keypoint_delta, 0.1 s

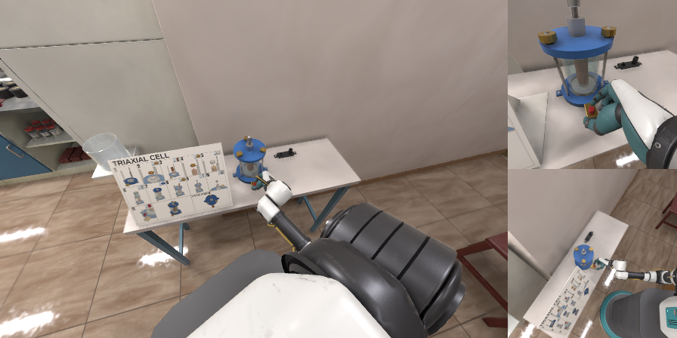R 5 656 454, -55 81 19, 33 0 94, 15, tips 15 28 124, 14 72 127, 6 44 74, -10 41 66, -21 39 60. Base. Head -35 50. Camera 714, 0 77 64, 100 0 0

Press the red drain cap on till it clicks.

R500500500501500503498500495t500501500i501495499m500500499r500500500l501501499 B500500500
